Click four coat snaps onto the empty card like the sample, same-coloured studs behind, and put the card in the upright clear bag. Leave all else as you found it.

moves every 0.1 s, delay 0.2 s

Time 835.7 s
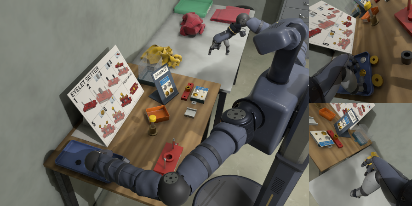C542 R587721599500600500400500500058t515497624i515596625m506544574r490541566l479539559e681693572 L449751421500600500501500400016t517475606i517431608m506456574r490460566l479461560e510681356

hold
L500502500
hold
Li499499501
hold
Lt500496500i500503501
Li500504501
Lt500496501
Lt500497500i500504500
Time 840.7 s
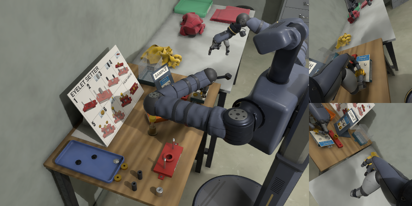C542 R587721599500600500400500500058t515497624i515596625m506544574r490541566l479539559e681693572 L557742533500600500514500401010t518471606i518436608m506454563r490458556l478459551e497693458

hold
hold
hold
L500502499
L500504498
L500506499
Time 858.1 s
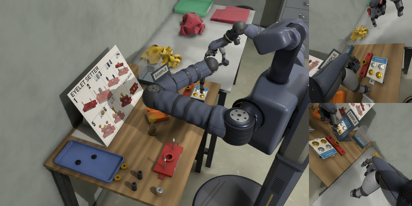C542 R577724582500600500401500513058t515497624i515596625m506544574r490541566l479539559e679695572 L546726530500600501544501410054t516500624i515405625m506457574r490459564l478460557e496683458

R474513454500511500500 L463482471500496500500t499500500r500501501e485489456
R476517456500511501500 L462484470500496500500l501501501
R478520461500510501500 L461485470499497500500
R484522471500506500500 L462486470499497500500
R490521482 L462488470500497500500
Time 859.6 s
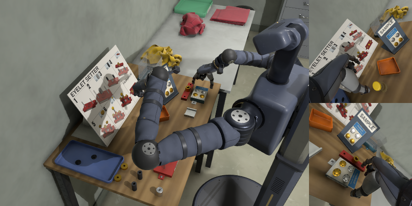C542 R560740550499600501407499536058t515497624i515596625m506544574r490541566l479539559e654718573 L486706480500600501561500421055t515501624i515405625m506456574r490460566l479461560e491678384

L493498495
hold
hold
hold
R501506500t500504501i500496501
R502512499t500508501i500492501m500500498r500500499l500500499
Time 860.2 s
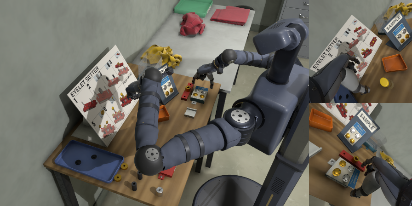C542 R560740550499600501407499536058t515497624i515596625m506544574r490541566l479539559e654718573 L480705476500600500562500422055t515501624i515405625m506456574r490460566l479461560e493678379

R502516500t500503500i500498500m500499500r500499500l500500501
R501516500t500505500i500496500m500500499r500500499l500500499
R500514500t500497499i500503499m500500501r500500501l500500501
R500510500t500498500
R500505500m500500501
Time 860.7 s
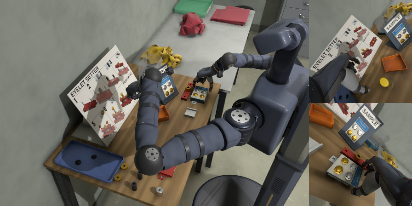C542 R561746550499600501407499536050t515502625i515591626m506543573r490540565l479539560e656720572 L481706476500600500562500422055t515501624i515405625m506456574r490460566l479461560e493678379

R500502500
hold
hold
Rt500503499i500494500
hold
Rt500504500i500494501
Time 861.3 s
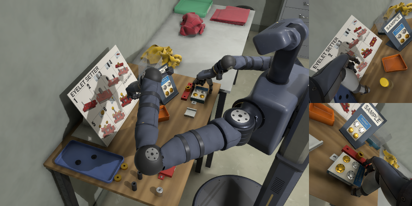C542 R561749550499600501407499536053t515500625i515593625m506543574r490541566l479539560e657721571 L481706476500600500562500422055t515501624i515405625m506456574r490460566l479461560e493678379

Rt499506500i500494500
Rt499507500i500494500
Rt500505500i500496500
Rt500505500i500495500
Rt500502500i500497500l500500499
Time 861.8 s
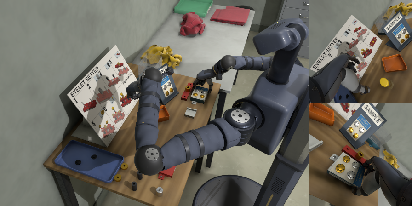C542 R561749550499600501407499536041t515507624i515584625m506543574r490541566l479539560e657721571 L481706476500600500562500422055t515501624i515405625m506456574r490460566l479461560e493678379

Rt500502500i500497500m500500498r500500498l500500498
Rm500500497r500500497l500500497
hold
Rm500500498r499500498
hold
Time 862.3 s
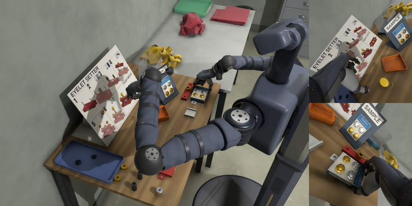C542 R561749550499600501407499536039t515509624i515582625m506543573r490541564l478539558e657721571 L481706476500600500562500422055t515501624i515405625m506456574r490460566l479461560e493678379

Rt500504500i500496500m500500499l501501499
R500499500t501509500i501492499m500500497r500501498l501501498
R500498500i501491499r500500497
R500494500t500511499i501490499m500500497r500500497l500500498
R500490499m500500497r500501497l500500498
R499485497t500510500m500500497r500501497l500501498
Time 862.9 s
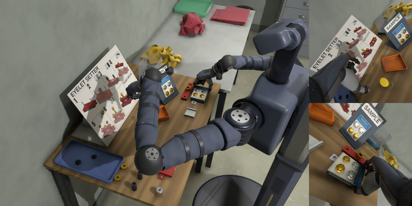C542 R561748550499600501407499536036t515510624i515579625m506544568r490541561l479540555e657721571 L481706476500600500562500422055t515501624i515405625m506456574r490460566l479461560e493678379

R498481496m500500497l500501498
R497478492
R496476490m500501498r500501498l500501498
R497476492
R497477495500499500500
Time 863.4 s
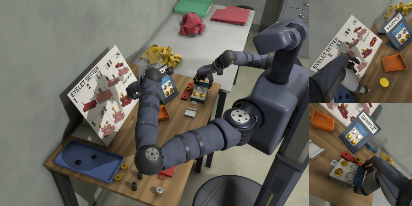C542 R560740548498600501407498536035t514511624i515579625m506544564r490541558l478541552e652720573 L481706476500600500562500422055t515501624i515405625m506456574r490460566l479461560e493678379

R496474497503494501500
R494470499506488502500
R491469502507485503500
R488471504507484503500e492483507
R486473507508484503500
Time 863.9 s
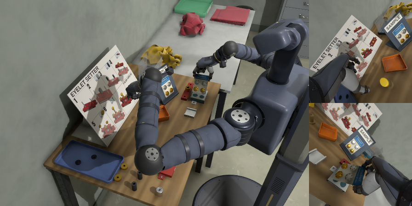C542 R557724546496600506403495525036t514511624i515579625m506545563r490542556l478542551e643715576 L481706476500600500562500422055t515501624i515405625m506456574r490460566l479461560e493678379

R485475511508484503500
R482478514507484504500
R481480516507484504500 L500500500
R480483517508484504500
R480486518508484504500
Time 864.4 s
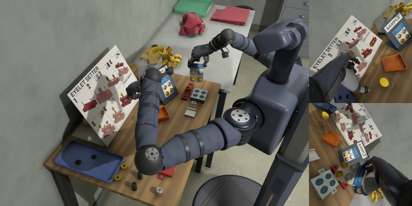C542 R549712551488598517401488496036t514511624i515579625m506545563r490542556l478542551e639708579 L481706476500600500562500422055t515501624i515405625m506456574r490460566l479461560e493678379

R479488520508484504500
R479488520508484504500
R479488520508484503500
R479487520508484503500
R479488520508484504500
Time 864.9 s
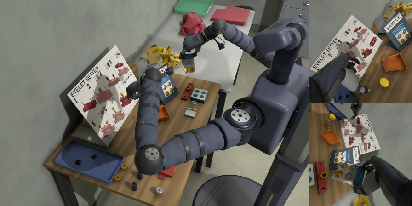C542 R536703563473593526409485462036t514511624i515579625m506545563r490542556l478542551e635705579 L481706477500600500562500422055t515501624i515405625m506456574r490460566l479461560e493678379

R479488520508484504500
R479489520508484504500
R478490519508484504500
R476491518508484503500t502509500r500501500
R475492517508484503500
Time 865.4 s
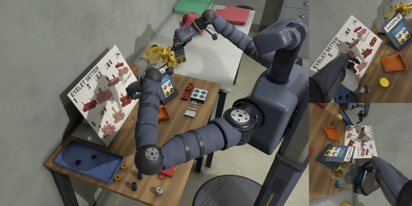C542 R524697574459587529426487434036t514511624i515579625m506545563r490542556l478542551e626701579 L481706476500600500562500422055t515501624i515405625m506456574r490460566l479461560e493678379

R473495515509484504500
R472497513509484504500
R471499511508484503500
R470501509508485503500
R469503506506489503500
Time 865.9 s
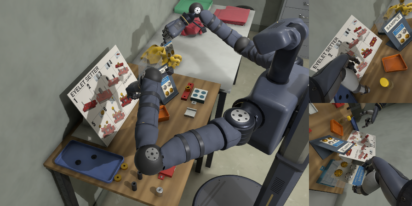C542 R510694581447580527447493416036t516511624i515579625m506545563r490543556l478542551e611696576 L481706476500600500563500422055t515501624i515405625m506456574r490460566l479461560e493678379

R469504504504493502500
R470506502
R471507501
R476507500501500500500t499509499
R482505499
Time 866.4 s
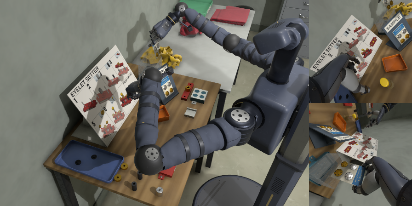C542 R493695584439576523463499407036t516511624i515579625m506545563r490543556l478542551e594688569 L480706476500600500563500422055t515501624i515405625m506456574r490460566l479461560e493678379

R489503500
R495501500
R498500500
hold
hold
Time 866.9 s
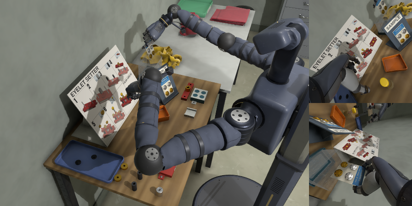C542 R484698584439576524464500407035t515512624i515579625m506545563r490543556l478542551e586683563 L480706476500600500562500422055t515501624i515405625m506456574r490460566l479461560e493678379

hold
hold
hold
hold
hold
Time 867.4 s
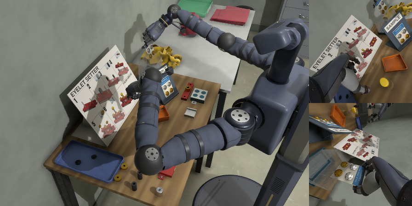C542 R484698584439575524463500407035t515512624i515579625m506545563r490543556l478542551e586683562 L480706476500600500562500422055t515501624i515405625m506456574r490460566l479461560e493678379

hold
R501507500500500501500
R501516500500499502500
R501526500500499503500
R500531500499498504500
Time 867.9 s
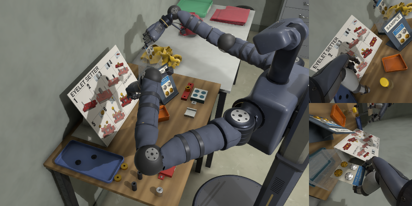C542 R484700584438575524464500407035t515512624i515579625m506545563r490543556l478542551e586684563 L480706476500600500562500422055t515501624i515405625m506456574r490460566l479461560e493678379

R501534500499498504500
R501533500500498504500
R501533500500499503500
R500533500
R500529500e503511499
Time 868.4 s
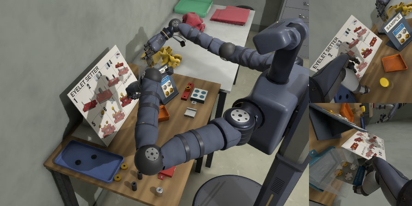C542 R484715584433571522466497406035t515512624i515579625m506545563r490543556l478542551e590697564 L480706476500600500562500422055t515501624i515405625m506456574r490460566l479461560e493678379

R500523499
R500516500
R500512500
R500509500
R500506500
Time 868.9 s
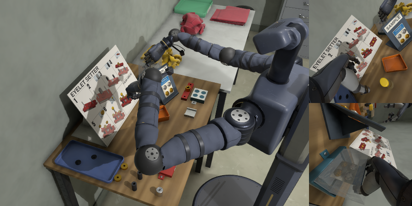C542 R484730584432570521467496406035t515512624i515579625m506545563r490543556l478542551e591704563 L481706477500600500562500422055t515501624i515405625m506456574r490460566l479461560e493678379

Rt501509500i501490500
hold
hold
hold
hold
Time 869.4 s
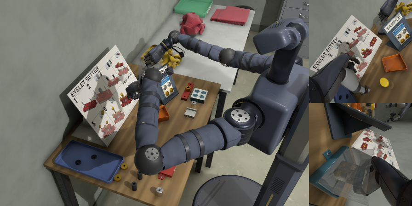C542 R484732584432570521467496406035t515512624i516579625m506545563r490543556l478542551e591705562 L481706476500600500562500422055t515501624i515405625m506456574r490460566l479461560e493678379

Rt500505500i500495500m500500502r500499501l500499501
Rt500495501i499506501m500500506r500498504l501497503
Rt500488500i499514500r500499506l501498507
Rt500487500i500515499m500499508r500499505l501499505
R501500500i500512499m500500506l500500503
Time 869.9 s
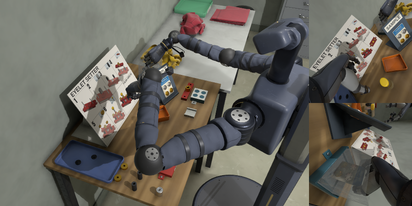C542 R484732584432570521467496406040t515508624i515583626m506544567r490541558l478540553e591705562 L480706476500600500562500422055t515501624i515405625m506456574r490460566l479461560e493678379

Rt500496500i500504500m500499505r500500502l500500502
Rm500500502r500500502
R500499500t500501500
R499494500r500500502l500500502
R498487500
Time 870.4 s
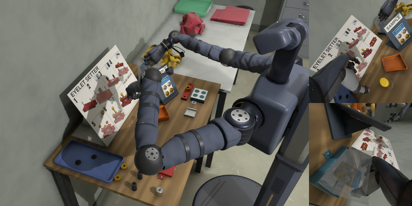C542 R484732584432570521467496406057t515498624i515596626m506543574r490541564l478539558e591705562 L481706476500600500562500422055t515501624i515405625m506456574r490460566l479461560e493678379

R498476500r500499501
R499465500r500499501
R504456499
R511453496
R523459491
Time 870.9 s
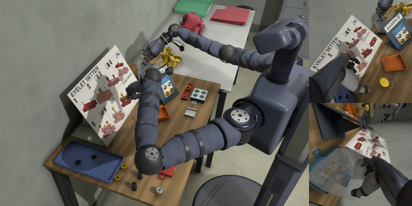C542 R484720584432570521467496406056t515499624i515595626m506544574r490540566l478539560e590700563 L480706476500600500562500422055t515501624i515405625m506456574r490460566l479461560e493678379

R535469487e534507521
R541478485
R539483484
R531488487
R522492490
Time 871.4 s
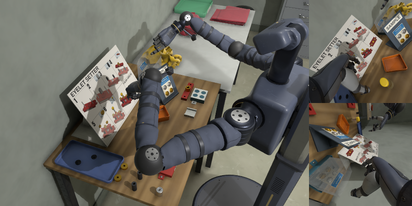C542 R500701578432570522466497406056t515499624i515595626m506544574r490540566l478539560e603700572 L481706477500600500562500422055t515501624i515405625m506456574r490460566l479461560e493678379

R512496495
hold
R500500500
hold
hold
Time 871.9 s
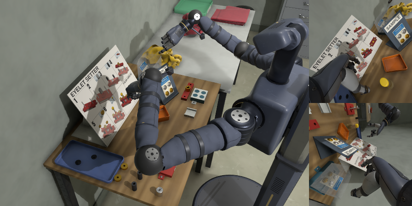C542 R508698575432570521467497406056t515499624i515595626m506544574r490540566l478539560e612702575 L481706476500600500562500422055t515501624i515405625m506456574r490460566l479461560e493678379

hold
hold
hold
hold
hold
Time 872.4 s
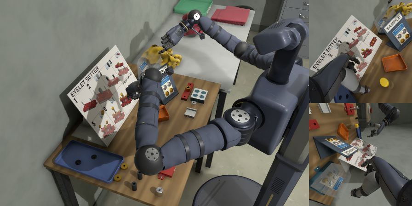C542 R508698575432570521467496406056t515499624i515595626m506544574r490540566l478539560e612702575 L481706476500600500562500422055t515501624i515405625m506456574r490460566l479461560e493678379

hold
hold
hold
hold
hold
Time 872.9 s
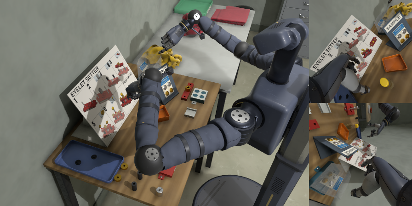C542 R508698575432570521467496406056t515499624i515595626m506544574r490540566l478539560e612702575 L481706476500600500562500422055t515501624i515405625m506456574r490460566l479461560e493678379

done
